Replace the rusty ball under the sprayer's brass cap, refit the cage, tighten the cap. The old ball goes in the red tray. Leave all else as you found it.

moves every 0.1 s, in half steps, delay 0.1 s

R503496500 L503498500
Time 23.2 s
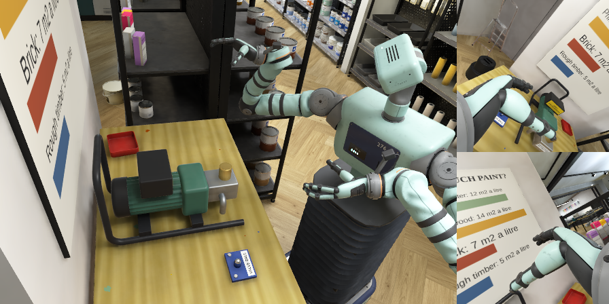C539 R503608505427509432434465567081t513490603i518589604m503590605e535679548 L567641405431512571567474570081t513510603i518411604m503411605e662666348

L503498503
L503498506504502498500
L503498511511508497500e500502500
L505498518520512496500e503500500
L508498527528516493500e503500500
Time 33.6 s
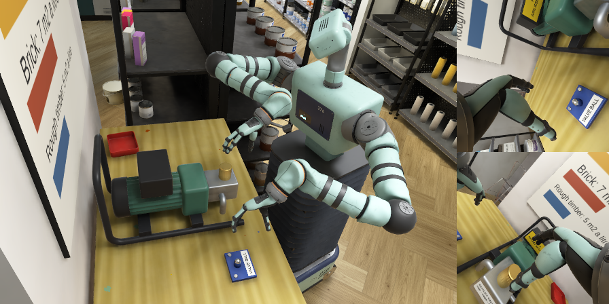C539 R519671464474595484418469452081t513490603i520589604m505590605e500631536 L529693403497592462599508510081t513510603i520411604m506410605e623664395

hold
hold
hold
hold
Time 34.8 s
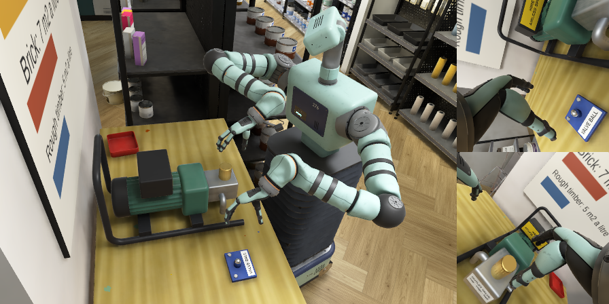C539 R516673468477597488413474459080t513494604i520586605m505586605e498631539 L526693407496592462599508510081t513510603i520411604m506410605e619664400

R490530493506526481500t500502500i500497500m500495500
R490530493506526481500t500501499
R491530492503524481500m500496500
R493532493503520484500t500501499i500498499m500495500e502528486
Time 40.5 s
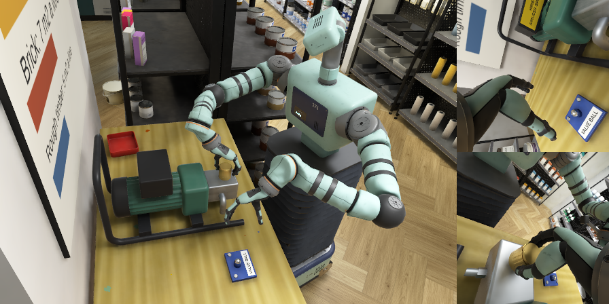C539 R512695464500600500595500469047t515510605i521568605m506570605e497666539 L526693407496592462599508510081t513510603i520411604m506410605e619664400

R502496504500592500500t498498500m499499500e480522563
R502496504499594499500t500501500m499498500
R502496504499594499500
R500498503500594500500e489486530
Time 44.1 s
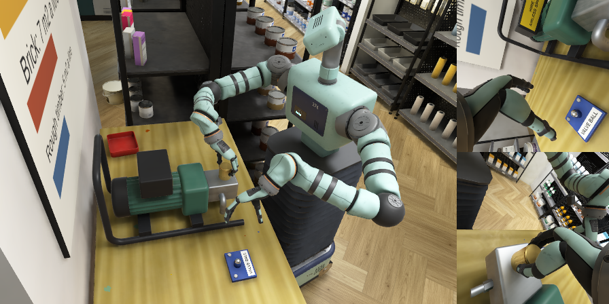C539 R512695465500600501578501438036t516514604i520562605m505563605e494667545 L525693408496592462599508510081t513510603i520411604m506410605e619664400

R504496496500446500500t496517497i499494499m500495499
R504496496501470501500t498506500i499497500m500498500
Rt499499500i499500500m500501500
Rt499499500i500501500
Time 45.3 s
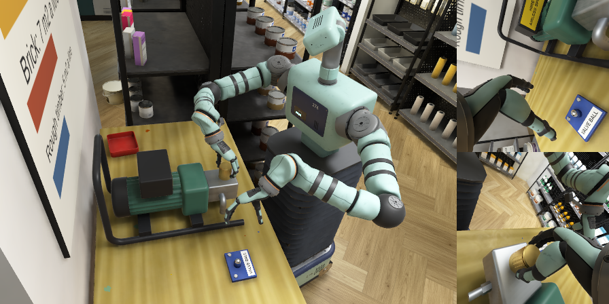C539 R512695464500600501568501427050t512507604i521570606m505570605e493669549 L526693407496592462599508510081t513510603i520411604m506410605e619664400

R501498501499594499500e489486530
R501496501500594500500t500501500
R501496501500594500500
R501498501500594500500e502472474
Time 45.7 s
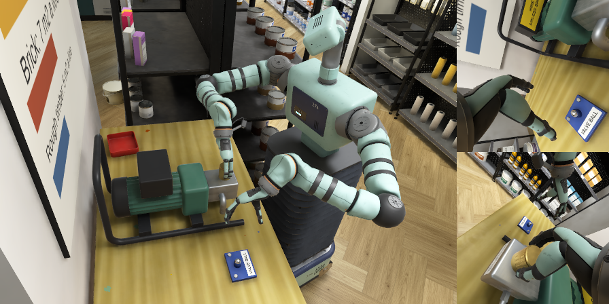C539 R512695464500600501503501400050t513508605i520570606m505570605e490665556 L525693408496592462599508510081t513510603i520411604m506410605e619664400

R500496503500596500500
R501496501500596500500
R501496501499596501500
R501496501499596501500
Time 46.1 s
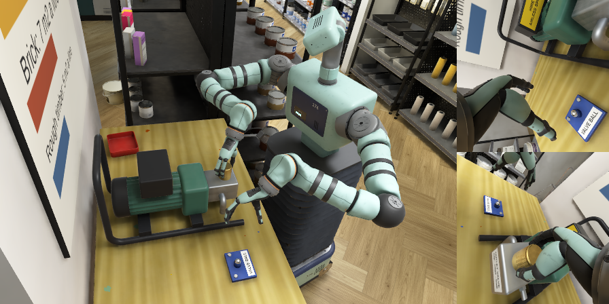C539 R512695464501600500436501423049t513509604i520570606m505570605e491656548 L525693408496592462599508510081t513510603i520411604m506410605e619664400

R501496501500592500500t500503500i500498500m500497500
R501496501500574500500t500505500i500496500m500495500
R500494503501554501500t500505500i500496500
R500494506501530501500t500505500i500495500m500501500
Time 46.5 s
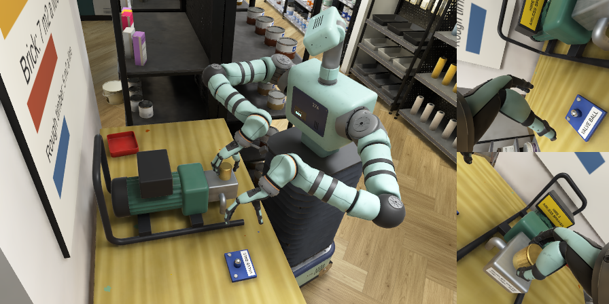C539 R512695464500600499404500473047t513510604i520569606m505569605e498642534 L526693407496592462599508510081t513510603i520411604m506410605e619664400

Rt500504500i500495500m500501500
Rt500504500i501500500
R502498504t500499500i500499500m500499500
R503498503499496499500t500507499i499495499m500496499
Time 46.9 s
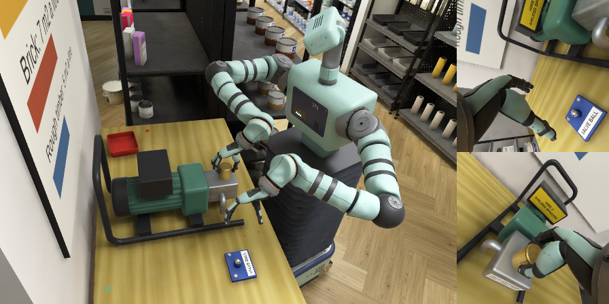C539 R512695464499600500400499492040t513515605i520566606m505569605e501638531 L525693407496592462599508510081t513510603i520411604m506410605e619664400

R501498501499480499500t500514497i499490498m500492498
R500498503501458499500t501520495i499488498m500490498e476546529
R502498504501434499500
R500498503500416500500t501519495i499489498m500490498
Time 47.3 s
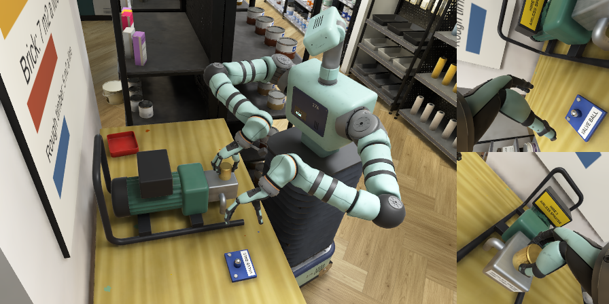C539 R512695464500600500403500475036t513517604i520564605m505567605e498643535 L526693407496592462599508510081t513510603i520411604m506410605e619664400

R500496503499408501500
R500496503497404500500t501520495
R499498501499404499500
R499498499500404500500
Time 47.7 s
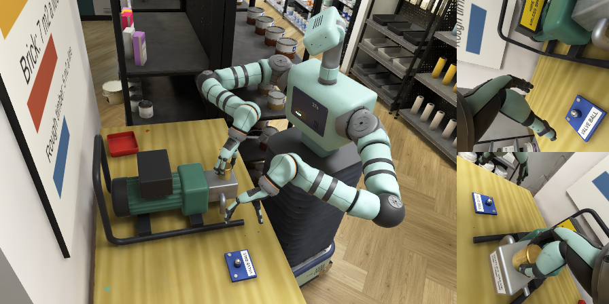C539 R512695464500600500433500426036t513516604i521563605m505566605e491658549 L526693408496592462599508510081t513510603i520411604m506410605e619664400

R499496499500406500500
R499496499499406499500e504534514
R500498497499404499500
R501498496499406499500
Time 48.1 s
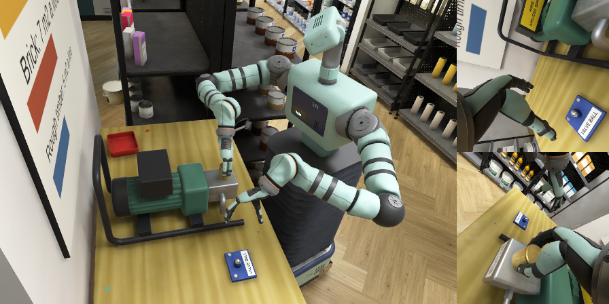C539 R512695465500600501499501400036t515515605i521562605m505565605e491666556 L526693408496592462599508510081t513510603i520411604m506410605e619664400

R501496496499406499500t497522495i499492499m500494499
R501496496501404499500
R503498494501404499500
R504496493499408499500
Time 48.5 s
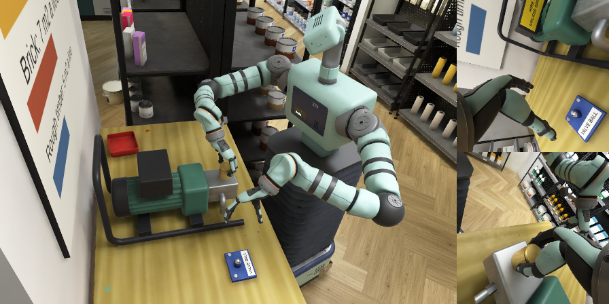C539 R512695465500600501572501431036t517515605i521563605m505564605e493667549 L525693408496592462599508510081t513510603i520411604m506410605e619664400

R505496494500424500500t495522494
R505496494500446500500t495517497i498494499m500496499
R505496494500470500500t498505500i499498500m500499500
Rt500499500i500500499m500501500
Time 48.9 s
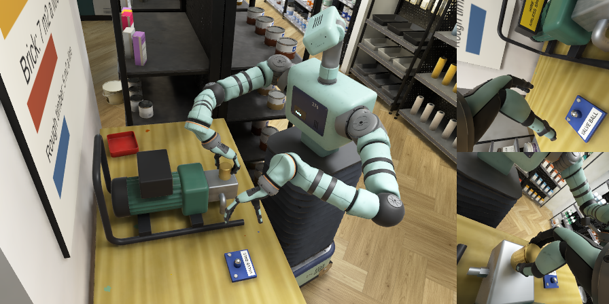C539 R511695465500600500598500480036t517515605i521563605m505564605e498664537 L525693408496592462599508510081t513510603i520411604m506410605e619664400

Rt499499500i500501500
R506498497503504500500t498499500i500502500m500502500
R504498498501522499500t497499500i500502500m500503500
R503496503500542500500t496496500i500506500m500506500
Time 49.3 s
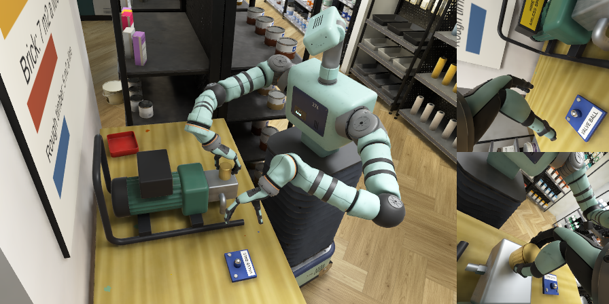C539 R512695464500600500599500484042t520511605i521565605m506565605e499663535 L525693407496592462599508510081t513510603i520411604m506410605e619664400

R502496504500566500500t494497499i499505500m500504500e480528549
R502498504500586500500t493498499
R502498504500592500500t495500499
R502496504499594499500t499501500
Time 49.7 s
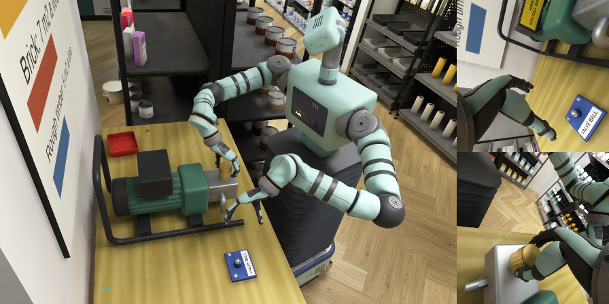C539 R512695464500600501585501447050t515507604i521570605m506570605e494668546 L526693407496592462599508510081t513510603i520411604m506410605e619664400

R500496503499594499500
R501496501499594499500e490486529
R501498501500592500500
R501498501500594500500t500501500
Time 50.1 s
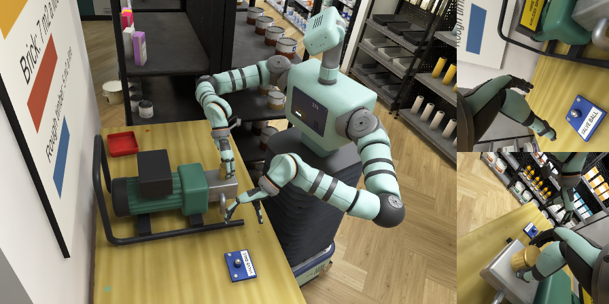C539 R512695464500600501520501402050t512508604i520570605m506570605e490666556 L526693408496592462599508510081t513510603i520411604m506410605e619664400

R501496501500596500500
R501496501499596501500e508468459
R501496501497594500500
R501496501499594499500
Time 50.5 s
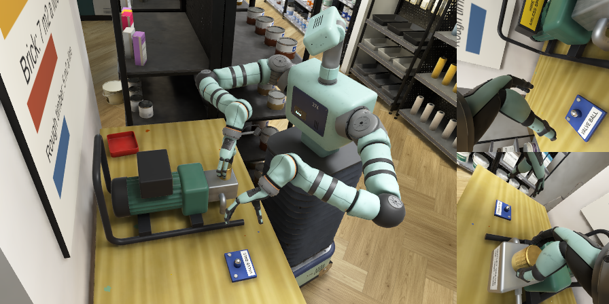C539 R512695464500600500451501413049t513508604i520570605m506570605e491658551 L525693408496592462599508510081t513510603i520411604m506410605e619664400

R501496501500596500500
R501496501501592501500t500503500i500497500m500497500
R501496501501576501500t500506500i500495500m500495500
R500496503500554500500i500495500m500495500
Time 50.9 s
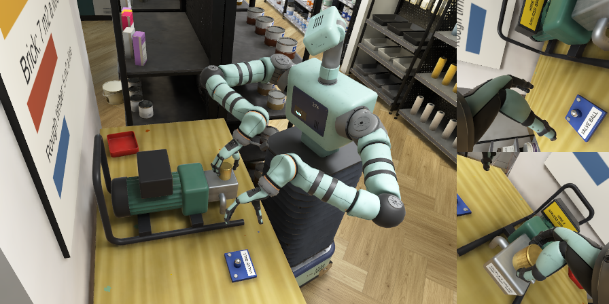C539 R512695464500600499406500466048t513509604i520570605m506569605e497645537 L526693407496592462599508510081t513510603i520411604m506410605e619664400

R502496504500528500500t500505500i500495500m500501500
R503496506500510500500t500504500i500495500m500501500
Rt500504500i499500500
R502496504t500499500i499499500
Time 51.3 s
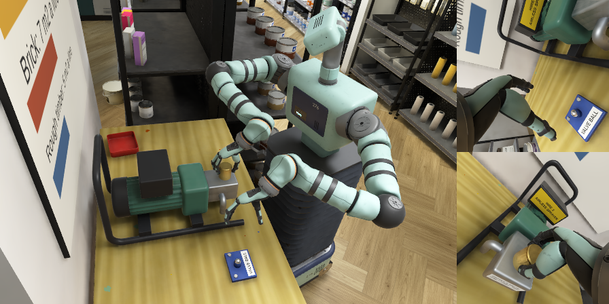C539 R512695464500600499400499491040t513515604i521565605m506569605e501638531 L525693407496592462599508510081t513510603i520411604m506410605e619664400

R502496504501496499500t500506499i499495499m499496499
R502498504501480499500t501514497i499490498m499492498
R502498504500458500500t501519496i499488498m499489498
R502496504499434499500
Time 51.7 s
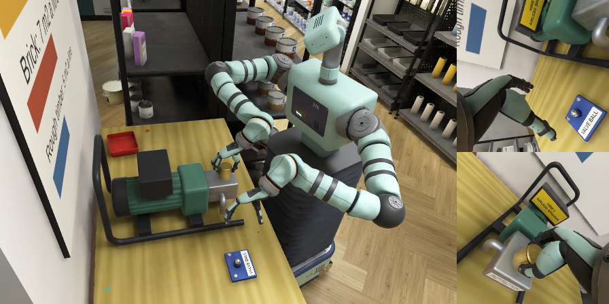C539 R512695464500600500401500485037t513517604i520565605m505568605e500640533 L526693407496592462599508510081t513510603i520411604m506410605e619664400

R502496504499414499500t500519495i499488498
R502498504500406500500i499489498
R500498503499406501500m501491498
R499498501500406500500
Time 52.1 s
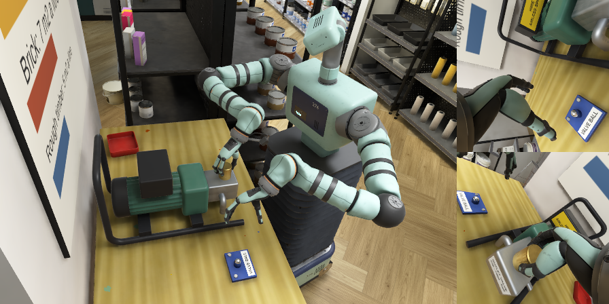C539 R512695464501600500421501439036t514517604i520563605m505566605e493654545 L525693408496592462599508510081t513510603i520411604m506410605e619664400

R499498501500406500500
R499498501499406499500e497544533
R497498500499404499500
R499498499499404499500
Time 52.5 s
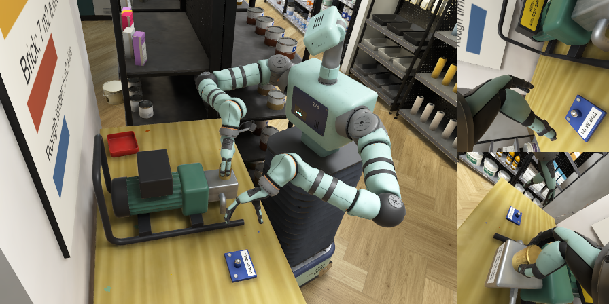C539 R513695465500600501490501401036t514515604i521562605m505565605e490664556 L526693408496592462599508510081t513510603i520411604m506410605e619664400

R499498499499406499500
R500496497501406499500t497521495i498492499m500494499e516514455
R501496496501404499500
R501498496500404497500
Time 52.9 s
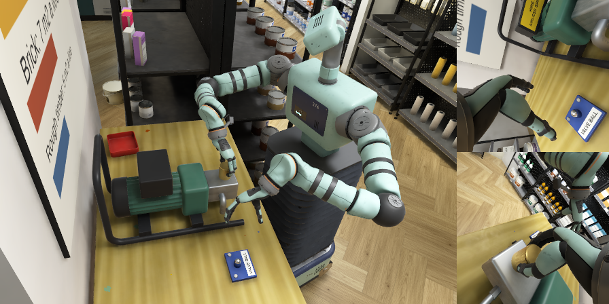C539 R512695465500600501558501419036t516515604i521562605m506564605e492668552 L526693408496592462599508510081t513510603i520411604m506410605e619664400

R501498496499408499500
R503496494500424500500
R504496493501446501500t496516497i499493499m500496499
R505498494501470501500t498505500i500497500m500498500
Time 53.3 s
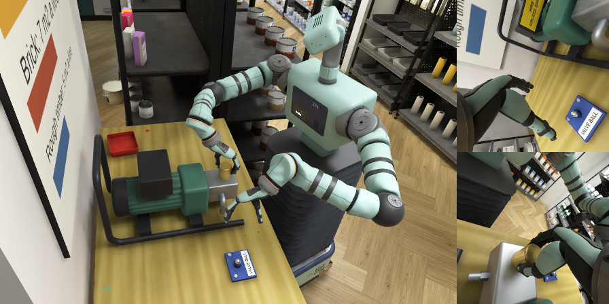C539 R512695465500600500594500466036t517515604i520563605m506564605e497665539 L525693408496592462599508510081t513510603i520411604m506410605e619664400

Rt499499500i499500500m500501500
Rt498499500i500501500
R504500496t497499500i500502500m500503500
Rt497499500i500503500m500503500
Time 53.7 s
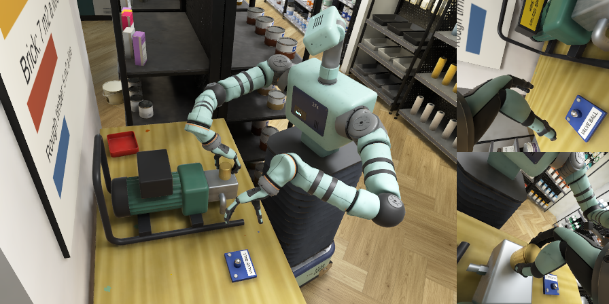C539 R512695464500600500599500485040t519512605i520564606m506565605e499663535 L525693408496592462599508510081t513510603i520411604m506410605e619664400

Rt496496500i500506500m500506500
Rt494496500m500503500
Rt494497500
R502496504500504500500t496499500i499501500
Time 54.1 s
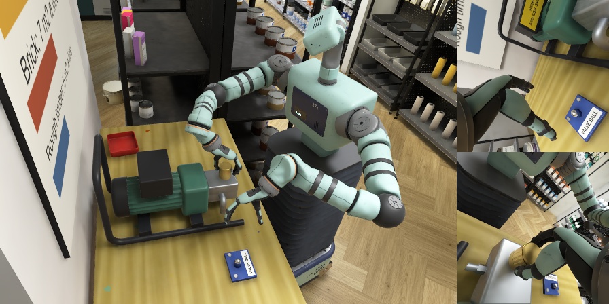C539 R512695464500600500599500485048t517509605i521568606m506570605e499663535 L526693407496592462599508510081t513510603i520411604m506410605e619664400

R502496504500520500500t499501500
R502498504499542499500
R499498504499566499500
R499498504500584500500
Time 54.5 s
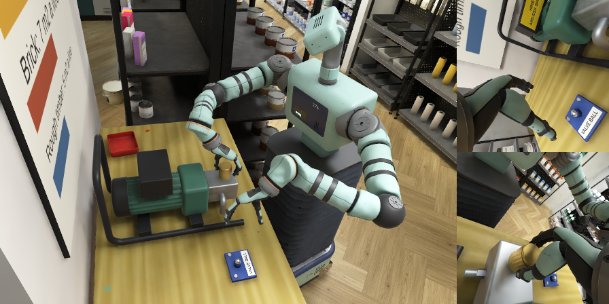C539 R512695464500600500595500469050t512508605i520570606m506570605e497665539 L526693407496592462599508510081t513510603i520411604m506410605e619664400

R500498506500592500500
R502498504499594499500
R501496501499594499500e487496545
R501496501500594500500
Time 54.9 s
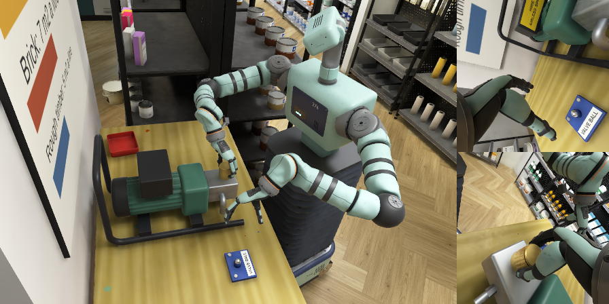C539 R512695464500600501554501416050t512508605i520570606m506570605e492667553 L526693408496592462599508510081t513510603i520411604m506410605e619664400

R500498503500594500500
R500498503499594499500e497476494
R501496501497594500500
R501498501500596500500
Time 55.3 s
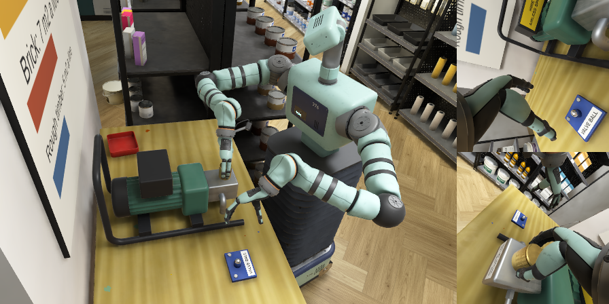C539 R512695464501600501485501401050t512508605i520570606m506570605e490662556 L526693408496592462599508510081t513510603i520411604m506410605e619664400

R501496501500596500500
R501496501500594500500
R501498501500594500500
R500496503501592501500t500502500i500498500m500497500
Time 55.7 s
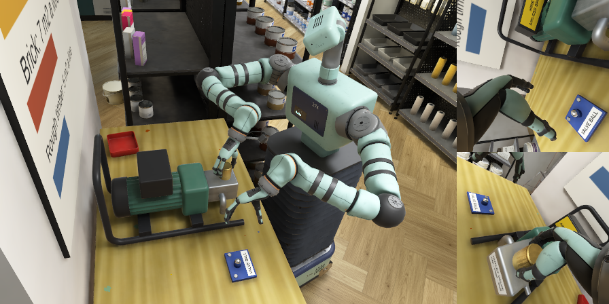C539 R512695464501600500423500436050t512508605i520570606m506570605e493652545 L526693407496592462599508510081t513510603i520411604m506410605e619664400

R502496504501576501500t500504500i500496500m500495500
R502496504500554500500t500504500m500495500
R500496503500530500500t500504500i500495500m500498500
Rt500504500i500495500m499500500
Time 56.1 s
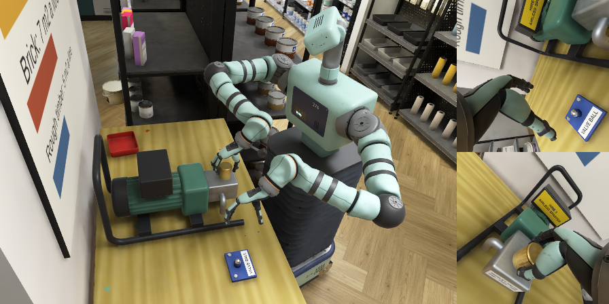C539 R512695464500600500401500483045t513511605i520568606m506567605e500639533 L526693407496592462599508510081t513510603i520411604m506410605e619664400

R502496504t500504500i500494500
Rt500499500i500498500m500499500
R503496503500496500500t500509499i500494499m500495499
R503492503500480500500t501519496i499489498m500490498
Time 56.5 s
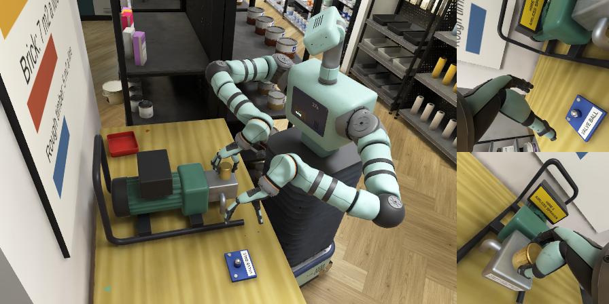C539 R512695464500600500400500491040t513513605i520564606m505567605e501638532 L525693408496592462599508510081t513510603i520411604m506410605e619664400

R502488504500460500500t502526493i499485496m499487496
R502484504499434499500t502524493
R502484504499414499500t502526492i498484496m500486496
R502484504500408500500
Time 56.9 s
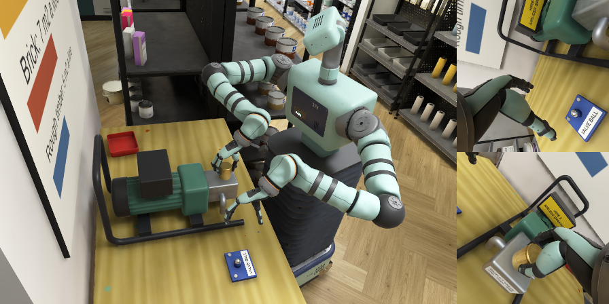C539 R512695464501600500408501462036t513516605i521563606m505565605e496645538 L525693407496592462599508510081t513510603i520411604m506410605e619664400

R502486504499406501500
R501488501497404500500
R501488501499404501500
R501488501500406500500
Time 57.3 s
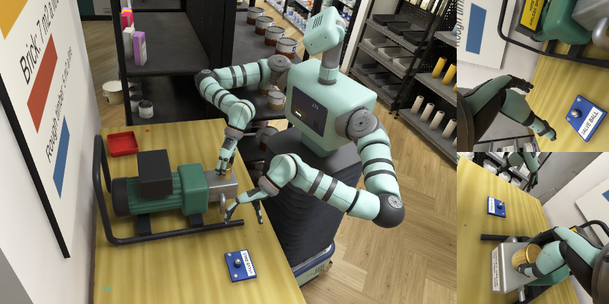C539 R512695464501600501448501415036t514515605i520563606m505565605e490659553 L525693407496592462599508510081t513510603i520411604m506410605e619664400

R501488501499406499500
R500488500499406499500t499527492
R501488499499406499500
R503488500500404497500
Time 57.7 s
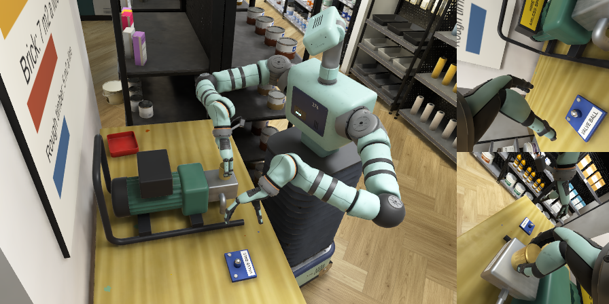C539 R512695465500600501517501401036t515515605i520563605m505564605e490665556 L525693408496592462599508510081t513510603i520411604m506410605e619664400

R503490500500404497500
R501490499500404497500
R504488498500408500500
R504488498500424500500t497527492m500489497
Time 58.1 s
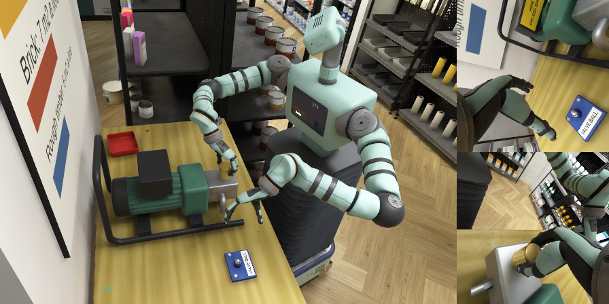C539 R512695465500600500583500445036t515515605i520563606m506564605e494665546 L525693408496592462599508510081t513510603i520411604m506410605e619664400

R504488498501446499500
R504488498500470500500
R504488498500490500500
hold
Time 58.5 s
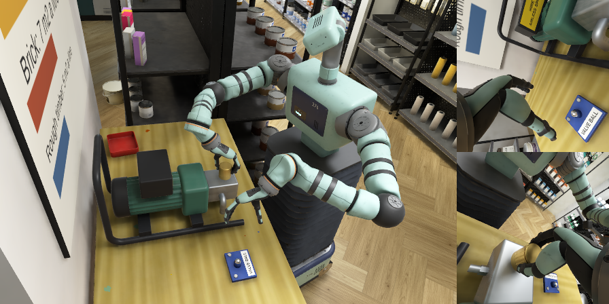C539 R511695465500600500598500482036t515515605i520563606m506564605e498662536 L525693408496592462599508510081t513510603i520411604m506410605e619664400

hold
R503496500t497514497i499492498m500494498
R504494498t501500500i500499500m500499500
R506494497t500499500i500501500m500501500
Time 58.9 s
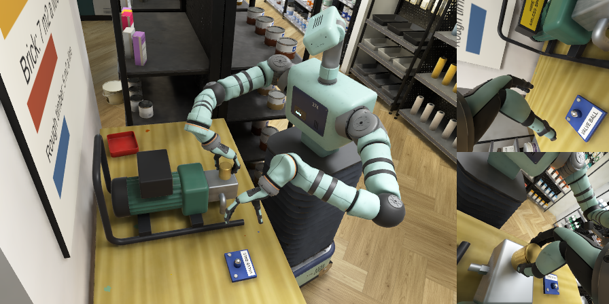C539 R511695465500600500599500484037t515515605i520563605m506564605e498662536 L525693408496592462599508510081t513510603i520411604m506410605e619664400

R504498498501504499500t500499500i500501500m500502500
R503498500501520499500t499499500i500502500m500502500
R504498501500540500500t498498500i500503500m500503500
R503498503500566500500t497494500i499507500m500506500
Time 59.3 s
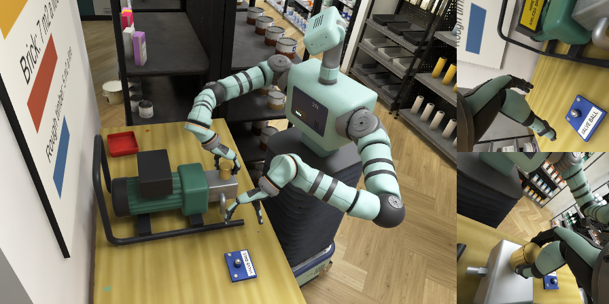C539 R512695464500600500596500474043t517511605i521565606m506566606e498663537 L525693407496592462599508510081t513510603i520411604m506410605e619664400

R502498504500586500500t496495499i499505500m499504500
R503496506500592500500t497498500
R502496504499594499500t499501500
R501496501499594499500
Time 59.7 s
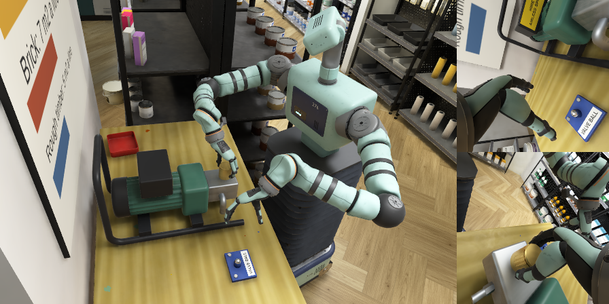C539 R512695464499600501561501421052t513506605i520571606m505571606e492665550 L526693408496592462599508510081t513510603i520411604m506410605e619664400

R501498501499594499500e490480529
R503498503499594499500
R503496503500594500500
R501496501500594500500
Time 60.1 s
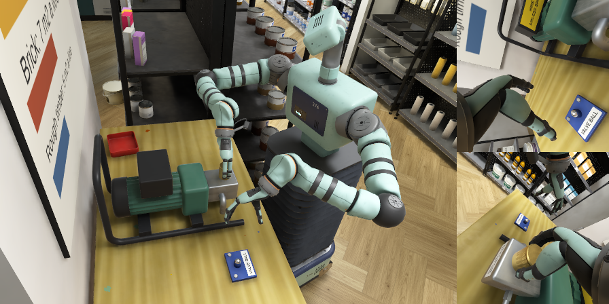C539 R512695464500600500494500400051t513508605i520571606m505571606e490661557 L525693408496592462599508510081t513510603i520411604m506410605e619664400

R500496500499596499500
R500496500500596500500
R501496501500596500500
R503496503500594500500
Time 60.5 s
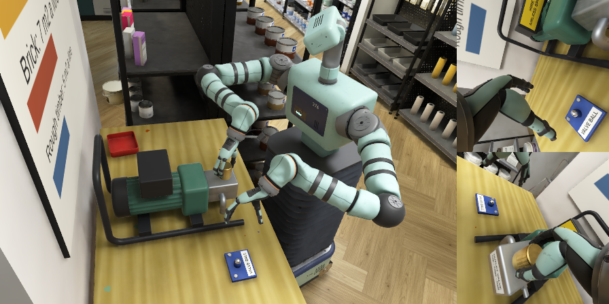C539 R512695464501600500429501429051t513508605i520571606m505571606e491651549 L525693408496592462599508510081t513510603i520411604m506410605e619664400

R501496501501592501500t500502500i500498500m500497500
R500496503501576501500t500504500i500496500m500495500
R502494504500554500500i500496500m500495500
R502494504500528500500t500504500i500495500m500494500
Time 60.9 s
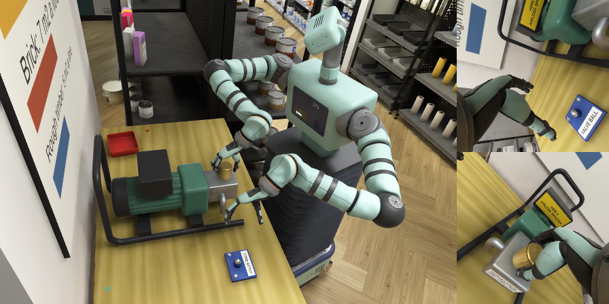C539 R512695464500600499401500483046t513510605i520568606m505568606e499638534 L526693407496592462599508510081t513510603i520411604m506410605e619664400

Rt500504500i500495500m500499500
R502498504500502500500t500504500i500495500
Rt500504500i500499500m500500499
Ri500497499m500496498
